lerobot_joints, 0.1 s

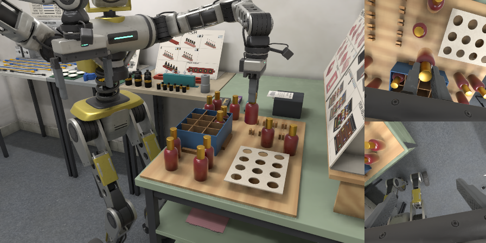R joints -15 128 32 126 -53 78 -132, 318 -249 270, 0 0 -100, 0 -100 0, 110. L joints 108 31 -110 78 -72 83 -114, 525 174 184, 0 0 -100, 38 -93 0, 21. Torso joints 392. Base. Camera 960 -537 478, -66 62 -42, 69 72 -3
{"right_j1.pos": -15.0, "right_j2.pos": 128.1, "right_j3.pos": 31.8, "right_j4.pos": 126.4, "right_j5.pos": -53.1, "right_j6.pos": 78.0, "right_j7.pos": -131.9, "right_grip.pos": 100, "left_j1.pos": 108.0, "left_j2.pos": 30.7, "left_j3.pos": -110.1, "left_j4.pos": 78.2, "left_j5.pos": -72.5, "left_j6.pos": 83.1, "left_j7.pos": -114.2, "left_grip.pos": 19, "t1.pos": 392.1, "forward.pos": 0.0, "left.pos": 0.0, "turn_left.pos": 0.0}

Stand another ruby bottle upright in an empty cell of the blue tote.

{"right_j1.pos": -14.9, "right_j2.pos": 128.0, "right_j3.pos": 31.7, "right_j4.pos": 126.4, "right_j5.pos": -53.1, "right_j6.pos": 78.0, "right_j7.pos": -131.9, "right_grip.pos": 100, "left_j1.pos": 112.2, "left_j2.pos": 31.1, "left_j3.pos": -107.9, "left_j4.pos": 84.6, "left_j5.pos": -70.4, "left_j6.pos": 86.2, "left_j7.pos": -108.0, "left_grip.pos": 0, "t1.pos": 392.0, "forward.pos": 0.0, "left.pos": 0.0, "turn_left.pos": 0.0}
